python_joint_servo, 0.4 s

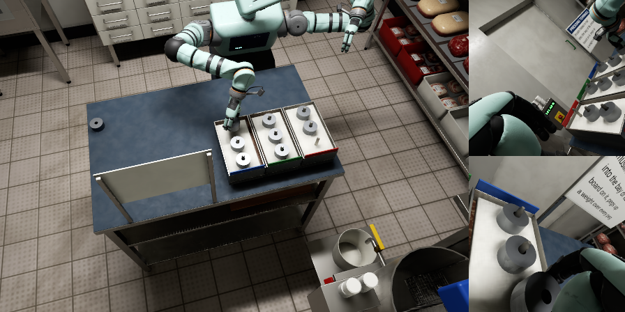R joints 136 58 -96 89 120 -114 136, 642 -175 976, -1 0 -100, 74 -67 -1, 48, tips 11 9 104, 17 69 105, 3 70 105. L joints 44 90 35 115 131 -95 44, 471 311 1117, 38 -22 -90, -78 45 -44, 24, tips 12 -21 105, 18 -57 105, 4 -57 105. Torso joints 93. Base. Camera 1411 -333 2075, -49 10 -87, 20 98 0
right.servo_j([2.366, 1.005, -1.675, 1.554, 2.099, -1.995, 2.369])
right.gripper.move(0.048)
right.move_thumb(0.011, 0.009, 0.104)
right.move_index(0.017, 0.069, 0.105)
right.move_middle(0.003, 0.070, 0.105)
left.servo_j([0.767, 1.571, 0.618, 2.010, 2.281, -1.658, 0.764])
left.gripper.move(0.024)
left.move_thumb(0.012, -0.021, 0.105)
left.move_index(0.018, -0.057, 0.105)
left.move_middle(0.004, -0.057, 0.105)
torso.move(0.093)
base.move(0.000, 0.000, 0.000)

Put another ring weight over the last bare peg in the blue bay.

right.servo_j([2.352, 1.007, -1.678, 1.569, 2.083, -1.981, 2.379])
right.gripper.move(0.033)
right.move_thumb(0.015, 0.040, 0.097)
right.move_index(0.017, 0.049, 0.102)
right.move_middle(0.004, 0.059, 0.103)
left.servo_j([0.766, 1.570, 0.620, 2.011, 2.281, -1.659, 0.765])
left.move_thumb(0.013, -0.022, 0.105)
base.move(0.000, 0.000, -0.001)
